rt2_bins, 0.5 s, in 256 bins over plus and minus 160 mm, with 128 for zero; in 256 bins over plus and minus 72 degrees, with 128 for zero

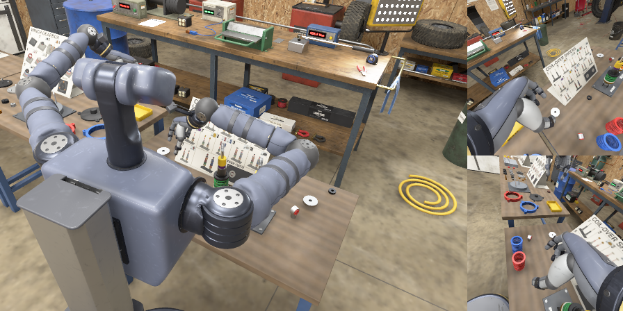R 411 125 1035, -27 26 -93, 70 72 -1, 48, tips 15 4 124, 16 89 125, 6 44 74, -10 41 66, -22 39 60. L 581 409 1133, -19 -35 -92, -87 50 0, 28, tips 15 -17 124, 15 -77 125, 6 -43 74, -10 -40 66, -21 -39 59. Base. Camera -372 -400 1687, 75 29 -60, 39 -92 5

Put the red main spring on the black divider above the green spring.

0 106 184 58 128 127 127 129 128 128 128 128 128 128 128 128 128 128 128 128 128 128 128 128 181 120 128 129 128 179 128 128 128 128 128 128 128 128 128 128 128 128 128 128 128 128 128 128
